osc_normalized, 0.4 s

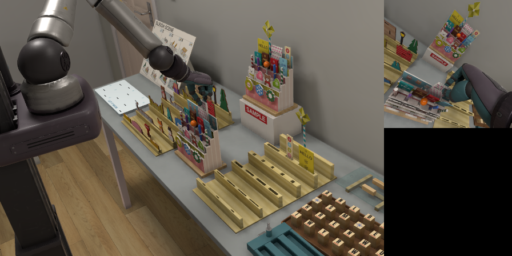R 512 195 241, 6 1 -100, 99 10 6, 0, tips 15 37 125, 16 54 126, 6 45 65, -10 42 57, -21 41 52. Base. Camera 81 -1037 917, 25 82 -51, 92 -36 -13

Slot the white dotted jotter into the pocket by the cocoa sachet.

[0.000, 0.002, -0.066, 0.000, 0.000, 0.000, 1.00, 0.000, 0.000, 0.000, 0.000, 0.000, 0.000, 0.000, 0.000, 0.000, 0.000, 0.000, 0.000, 0.000, 0.000, 0.000, 0.000, 0.000, 0.000]
